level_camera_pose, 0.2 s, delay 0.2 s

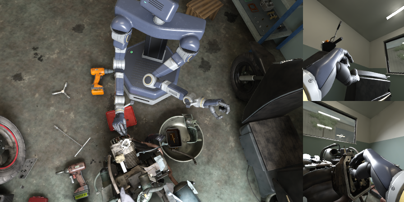R -27 1287 281, 39 43 -82, -36 -75 -56, 4, tips 15 37 124, 24 57 125, 6 56 124, -10 40 60, -21 40 54. L 511 964 315, 57 -4 -82, -40 86 -32, 12, tips 18 -28 106, 17 -66 108, 6 -43 74, -10 -40 66, -22 -39 60. Base. Camera 1641, 10 92 37, 99 -11 0
R493822320539543418464425444004t500500500i500500500m500500500r500500500l500500500 L628741329557496418460586468012t500500500i500500500m500500500r500500500l500500500 B500500500

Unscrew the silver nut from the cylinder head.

R493822320539543418482417448000t501515494i498493498m500494498r500501497l500501498 L628741329557496418460586468013m500499499
